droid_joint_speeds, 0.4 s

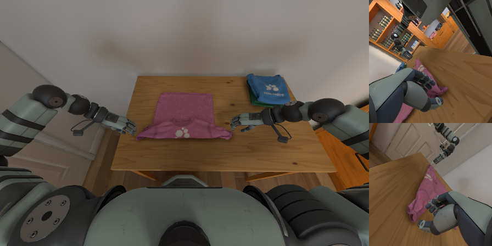R joints 133 83 45 124 47 -26 -117, 371 -242 68, 4 12 -99, 24 96 13, 30, tips 13 18 104, 18 60 106, 3 60 105, -11 61 102. L joints 71 76 116 113 74 -37 -143, 354 253 64, -3 -13 -99, 13 98 -13, 30, tips 12 -18 105, 18 -60 106, 4 -60 105, -10 -61 102. Torso joints 647. Base. Head 0 60. Camera 119 0 563, 50 0 -87, 0 -100 0

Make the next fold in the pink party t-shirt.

[-0.10, -0.49, 0.00, -0.25, -0.09, -0.40, -0.34, 0.65, 0.000, 0.002, 0.000, 0.000, 0.000, 0.000, 0.000, 0.000, 0.000, 0.000, 0.000, 0.000, 0.51, -0.29, -0.46, -0.18, 0.20, -0.09, -0.29, 0.64, 0.000, 0.000, 0.000, 0.000, 0.000, 0.000, 0.000, 0.000, 0.000, 0.000, 0.000, 0.000, -0.001, 0.000, 0.000, 0.000, 0.00, 0.00]
